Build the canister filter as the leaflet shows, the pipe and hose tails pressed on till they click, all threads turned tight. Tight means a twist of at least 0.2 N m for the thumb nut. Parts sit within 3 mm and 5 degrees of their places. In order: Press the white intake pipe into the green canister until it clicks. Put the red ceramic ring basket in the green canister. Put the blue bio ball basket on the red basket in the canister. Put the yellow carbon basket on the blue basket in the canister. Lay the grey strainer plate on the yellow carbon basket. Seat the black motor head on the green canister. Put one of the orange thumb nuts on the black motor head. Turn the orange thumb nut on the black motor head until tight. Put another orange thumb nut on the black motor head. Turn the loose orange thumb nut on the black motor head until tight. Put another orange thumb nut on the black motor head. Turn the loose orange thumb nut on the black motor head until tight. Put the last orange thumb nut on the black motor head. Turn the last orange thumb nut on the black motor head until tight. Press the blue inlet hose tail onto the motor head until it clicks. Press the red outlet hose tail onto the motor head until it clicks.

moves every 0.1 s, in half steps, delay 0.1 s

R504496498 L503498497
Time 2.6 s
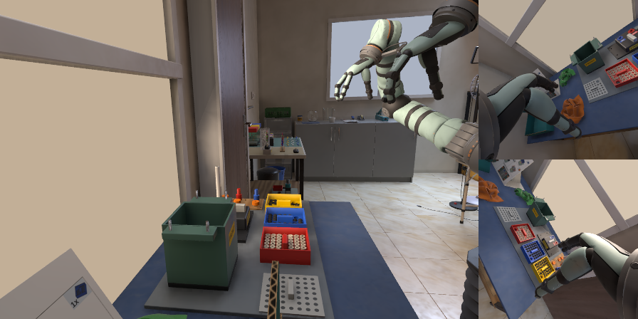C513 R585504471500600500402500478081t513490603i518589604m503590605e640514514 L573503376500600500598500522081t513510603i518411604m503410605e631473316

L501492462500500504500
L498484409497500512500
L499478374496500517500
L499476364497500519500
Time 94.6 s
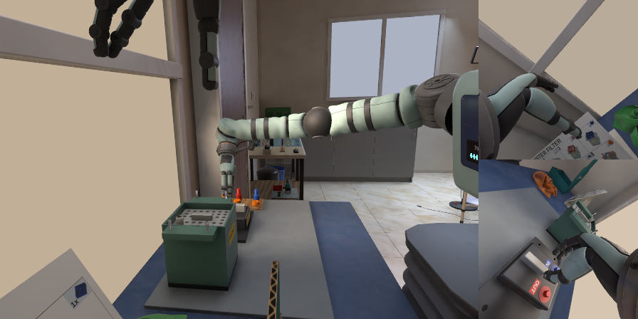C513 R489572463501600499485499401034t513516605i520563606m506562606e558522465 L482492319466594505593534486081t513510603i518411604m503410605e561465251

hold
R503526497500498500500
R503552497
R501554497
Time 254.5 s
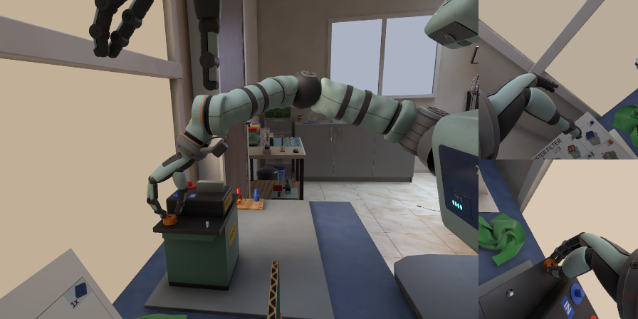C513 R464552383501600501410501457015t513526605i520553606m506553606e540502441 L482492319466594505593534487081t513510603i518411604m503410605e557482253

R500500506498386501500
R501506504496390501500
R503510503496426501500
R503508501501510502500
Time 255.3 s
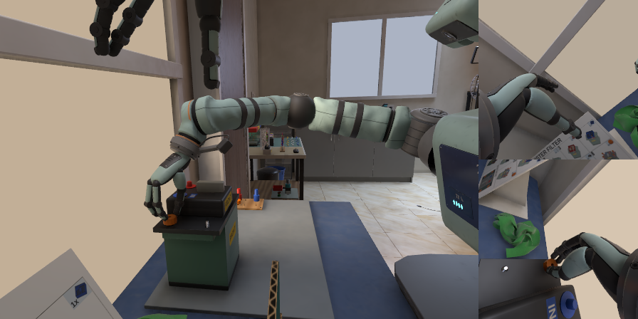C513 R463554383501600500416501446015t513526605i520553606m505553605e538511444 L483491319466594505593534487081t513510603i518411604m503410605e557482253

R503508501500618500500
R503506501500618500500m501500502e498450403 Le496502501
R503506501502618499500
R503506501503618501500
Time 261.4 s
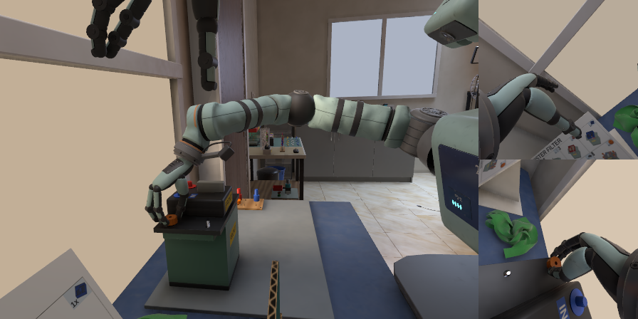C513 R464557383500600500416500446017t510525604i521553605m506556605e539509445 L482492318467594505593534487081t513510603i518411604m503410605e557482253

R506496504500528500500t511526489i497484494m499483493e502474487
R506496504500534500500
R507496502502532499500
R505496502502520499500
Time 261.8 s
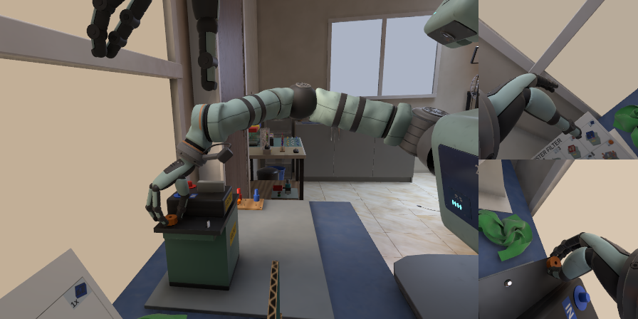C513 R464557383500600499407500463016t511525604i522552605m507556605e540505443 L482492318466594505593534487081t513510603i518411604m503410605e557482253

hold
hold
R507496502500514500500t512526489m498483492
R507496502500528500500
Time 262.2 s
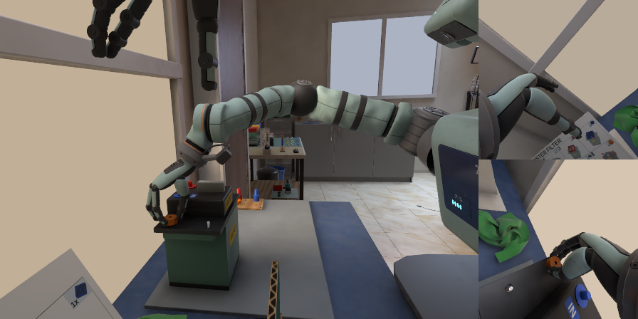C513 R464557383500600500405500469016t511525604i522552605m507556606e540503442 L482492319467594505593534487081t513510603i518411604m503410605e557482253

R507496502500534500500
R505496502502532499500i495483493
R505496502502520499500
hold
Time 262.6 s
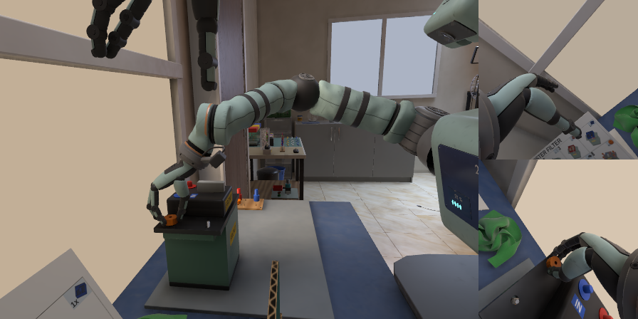C513 R464557383500600500400500490017t511525604i521553605m507556605e540499438 L482492318467594505593534487081t513510603i518411604m503410605e557482253

Rt513526488m498482492
hold
R506496504500504500500
R506496504500516500500
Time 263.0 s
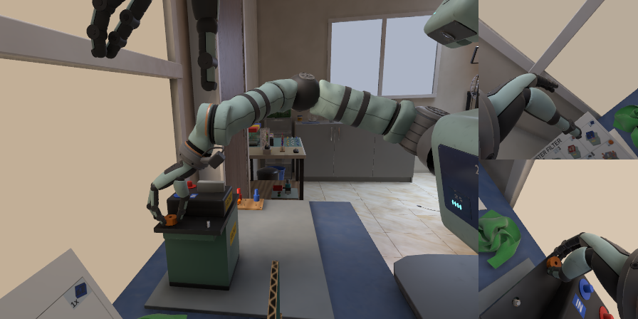C513 R464557383500600500400500491017t511525604i520553605m506556605e540499438 L482492318467594505593534487081t513510603i518411604m503410605e557482253

R506496504500528500500
R505496502502534499500
R505496502502532499500t514526488i497483493
R506496504500522500500
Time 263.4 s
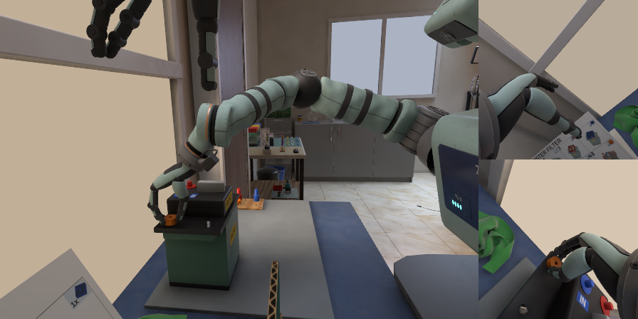C513 R464556383500600500400500510017t512525604i520553605m506556605e540497434 L482492318467594505593534487081t513510603i518411604m503410605e557482253

R506498506t507524490i497484494m499481492
Rt492517493i497489496m499486495
Rt490508497i498491497
Rt491506498i498490496m499494498
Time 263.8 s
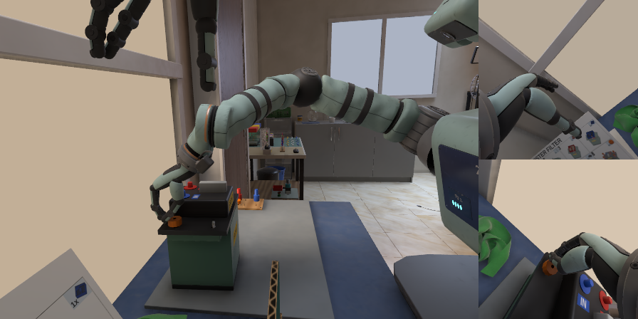C513 R464557382500600500401500516000t525546597i519546604m505544601e540496431 L482492318467594505593534487081t513510603i518411604m503410605e557482253

R506488506t490501500i499491497m500497499
R506476504t490498502i500493498m500498500
R508468504t490496503m500500501
R507466502t490495504i501495499m500502502
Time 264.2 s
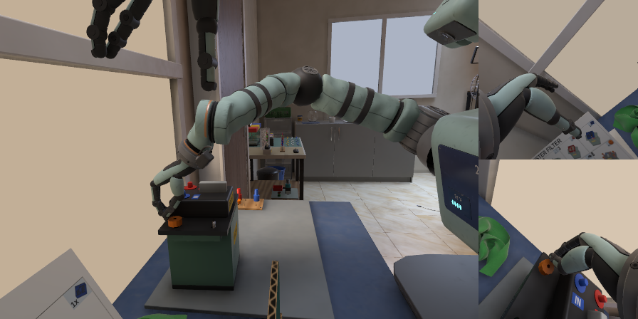C513 R464553383500600500401500517000t524542599i519544604m505542602e541495432 L482492319466594505593534486081t513510603i518411604m503410605e557482253

R503476501
Rt489493505i501498501m501500503
R500496500t490494504i500496500
Rt491496503m500498502
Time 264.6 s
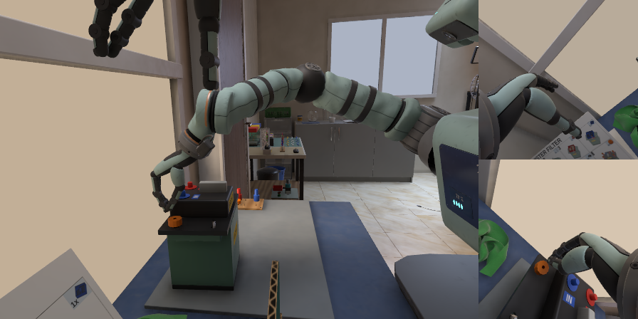C513 R464550383500600500401500517000t516536604i521546606m506543605e541494431 L482492318467594505593534487081t513510603i518411604m503410605e557482253

Rt497499500i499497499m499500500
R505496502t499505499i499496499m499498499
Rt500509497i499495498m500496498
Rt500508497
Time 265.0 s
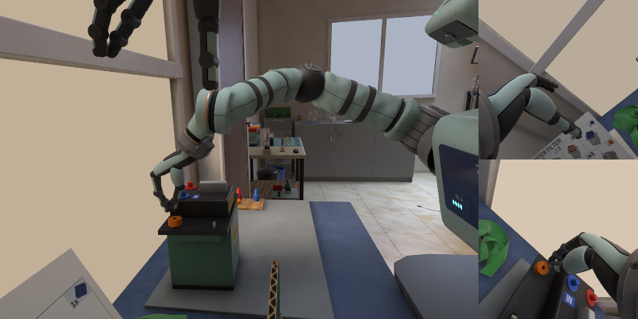C513 R464550383500600500401500517000t513535604i520543605m505542605e541494431 L482492319466594505593534487081t513510603i518411604m503410605e557482253

Rt500503499i499498499m500499499
hold
hold
R503496503i500497499m500499500
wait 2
R504498501500492500500
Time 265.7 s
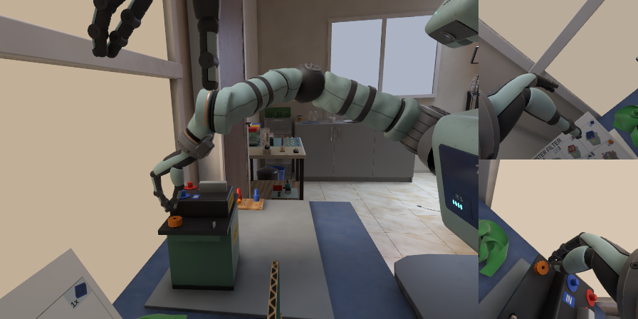C513 R464550383500600500401500517000t513536604i521543605m505542605e541494431 L482492319466594505593534487081t513510603i518411604m503410605e557482253

R511504494499450498500t500501500i499500500m500501500
R517510488499406498500t499492501i500508501m500509501
R513506494498388501500t499484501i500515501m500517501
R507500502498384501500t499483500i501518500m500518500
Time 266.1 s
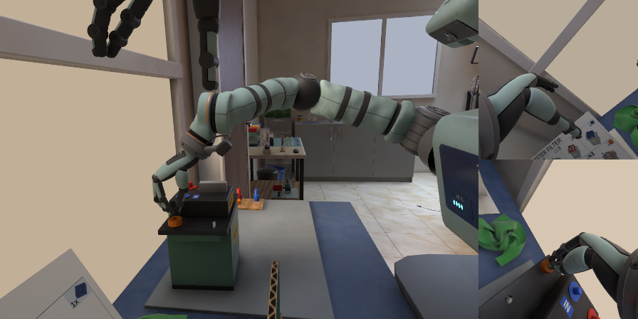C513 R466552381501600501405501470000t513533605i520546606m505546605e541499439 L482492318466594505593534487081t513510603i518411604m503410605e557482253

R501496504498382501500i500513500
R499498503496390501500i499507499
R503508501496432501500m500502500
R504514501498476501500
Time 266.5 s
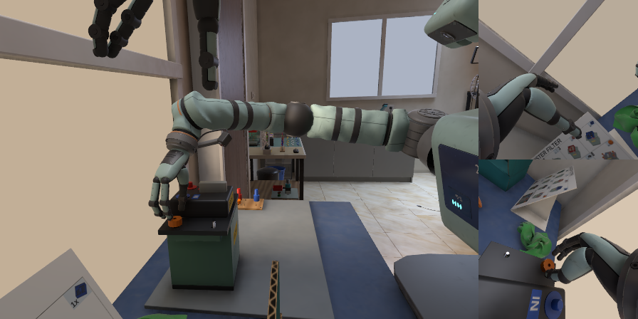C513 R466552381500600500456500410030t512518605i520561605m505561605e537516441 L482492319466594505593534487081t513510603i518411604m503410605e557482253

R504514501
R504516499
hold
hold
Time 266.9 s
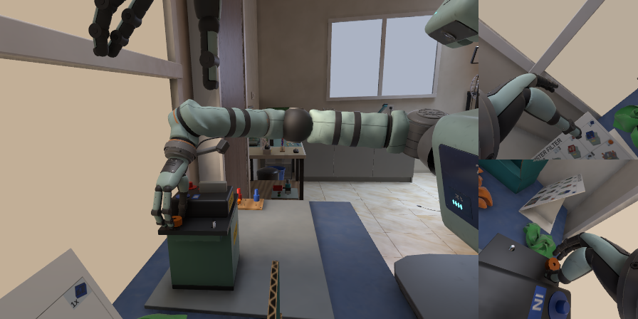C513 R466556381500600500460500408031t512518604i520561605m505561605e536520440 L482492319466594505593534487081t513510603i518411604m503410605e557482253

R503498501
hold
Rt500504500i500498500m500497500
Rt500506500i500496500m500495500
Ri500496500m500495500
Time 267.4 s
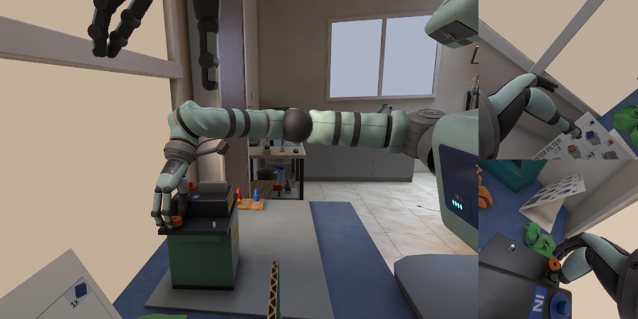C513 R466556381500600500460500408029t512519605i520561605m505560605e536520440 L482492319466594505593534487081t513510603i518411604m503410605e557482253

Rt500502500i500496500m500495500
Rt500499500i500496500m500495500
Ri500496500m500495500
Ri500496500m500500499
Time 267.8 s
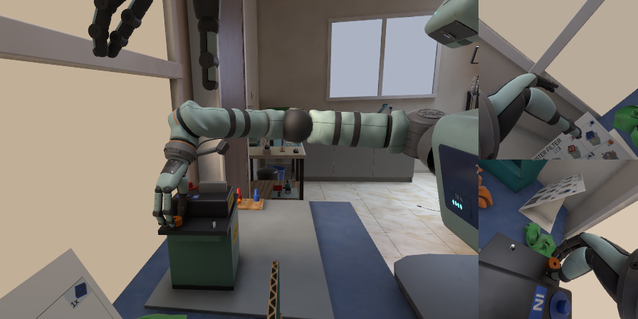C513 R466556381500600500460500408022t512521605i520556605m505555606e536520440 L482492319466594505593534487081t513510603i518411604m503410605e557482253

Ri500496500m500501499
Ri500496500
Rt500502500i500499500
Rt501511498i499496499m500496499
Rt502517496i499494498m500493498
R503498501500504500500
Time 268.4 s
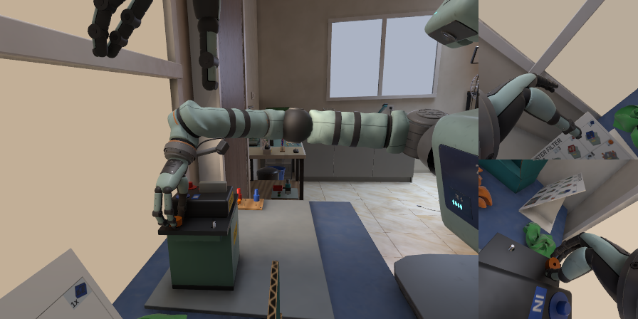C513 R466556381500600500460500408021t512521605i520553606m505555605e536520440 L482492319466594505593534487081t513510603i518411604m503410605e557482253

R505498502500520500500t501517495i499492497m499493498
R508496504501536502500t502520493i498490496m499491496e512474528
R506496506501544502500t503521493m499490496
R506498506500542500500t505523492i498489496m500487495
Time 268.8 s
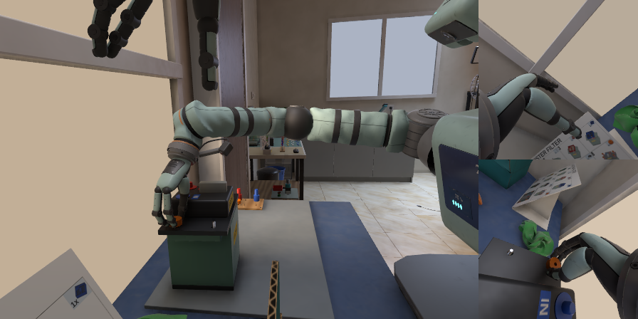C513 R466557381500600500448500415017t510523604i520552605m505555605e537517443 L482492319466594505593534487081t513510603i518411604m503410605e557482253

R506496506500526500500t507525490i498487495m500485493
R504496505500510500500t509527488i498486494m499483492
Rt510526489
hold
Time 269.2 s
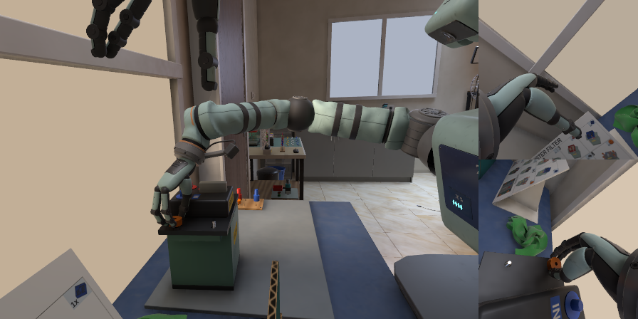C513 R467557381500600500432500427016t508525604i521551605m506556605e539513446 L482492318467594505593534487081t513510603i518411604m503410605e557482253

R504496505500504500500t511526489
R504496505500514500500
R505496502500526500500
R505496502500532500500
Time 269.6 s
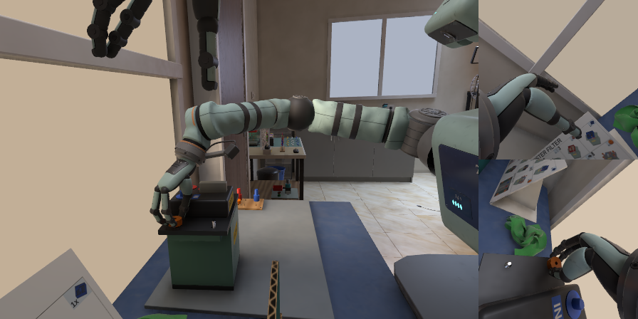C513 R467557381500600500428500430015t508526603i522551605m504556605e539512446 L482492318466594505593534487081t513510603i518411604m503410605e557482253

R503496503500532500500t513525489i496486494
R503496503500520500500
R504496505t516525489m500482492
hold
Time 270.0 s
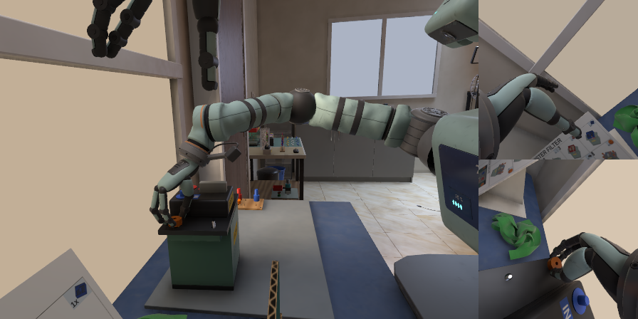C513 R467557381500600500416499445014t505526603i522550604m504556605e540508446 L482492318466594505593534487081t513510603i518411604m503410605e557482253

hold
Rt514520493i497490496m501486494
Rt505507499i498497499m501495499
Rt500499500i500501500m501500500
Rt500499500i500501500m500501500
R504496505502502499500t501498500i500502500m499501500
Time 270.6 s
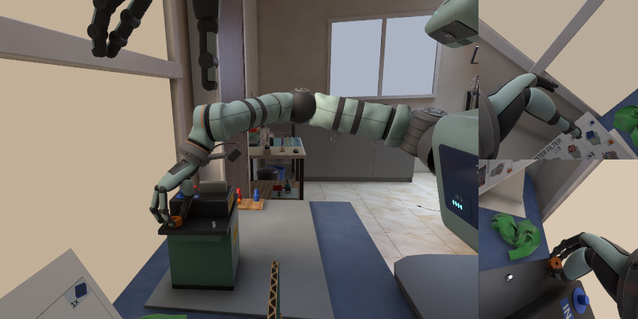C513 R467557381500600499416499445017t504525603i522552605m504558606e540508446 L482492318466594505593534487081t513510603i518411604m503410605e557482253

Rt501497500i500502500m499501500
Rt502493500i500506500m500504499
Rt504493501i500508500m501505499
Rt505495501i497509500m502505499
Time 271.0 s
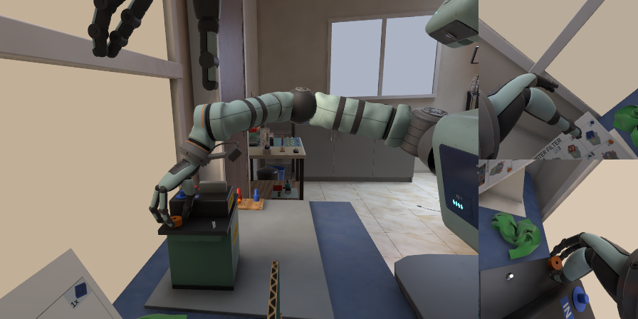C513 R467556381500600500416500446025t506521603i523556605m503561605e540508446 L482492318466594505593534487081t513510603i518411604m503410605e557482253

Rt505498501m502501500
Ri498501500m501498500
Rt503500500m501497500
Rt502500500
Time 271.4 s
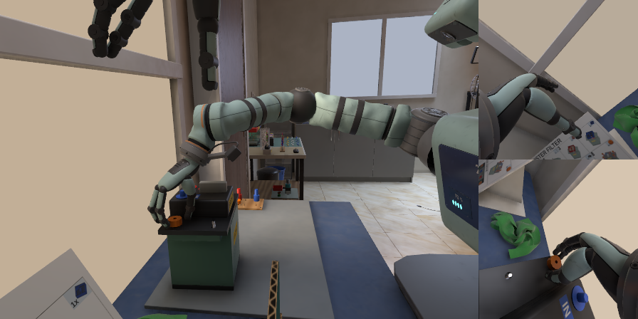C513 R467556382500600500416500446032t511518604i520562605m505563605e540508446 L482492319466594505593534487081t513510603i518411604m503410605e557482253

R503496501
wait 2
R504464505500502500500t500496500i500504500m500503500
R505430513500506500500t500495500m500504500
R509412545500516500500
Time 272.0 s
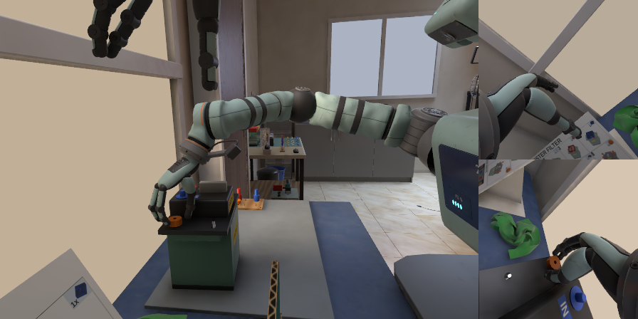C513 R467554382500600500416500447032t513517604i520562605m505562605e540506446 L482492319467594505593534487081t513510603i518411604m503410605e557482253

R514406578500528500500
R517412598500534500500e541446541
R518426608500538500500
R518458619500544500500
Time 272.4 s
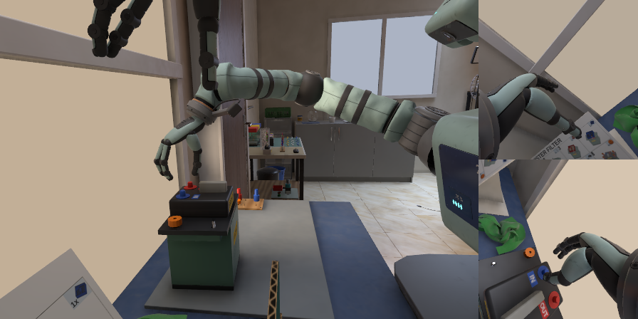C513 R469535396500600500407500463040t512513604i520565605m505565605e548495453 L482492319466594505593534487081t513510603i518411604m503410605e557482253

R518498625500546500500
R519532623502544499500
R517554617502542499500
R518562614500542500500e531516542
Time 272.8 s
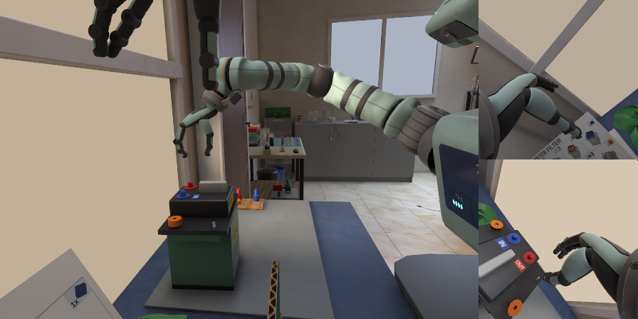C513 R473533423500600500400500495040t512513604i520565605m505565605e559492466 L482492319466594505593534487081t513510603i518411604m503410605e557482253

R517564612500542500500e529516536
R517566612502542499500
R517566612502542499500
R519566612502542499500
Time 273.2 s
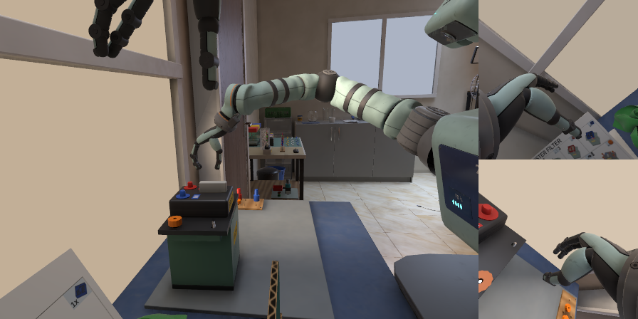C513 R476550451500600500405500531040t512513604i520565605m505565605e567498477 L482492319466594505593534486081t513510603i518411604m503410605e557482253

R517564611502540499500
R517564611500540500500
R517564612500542500500e499528511
R518564612502542499500e496526506
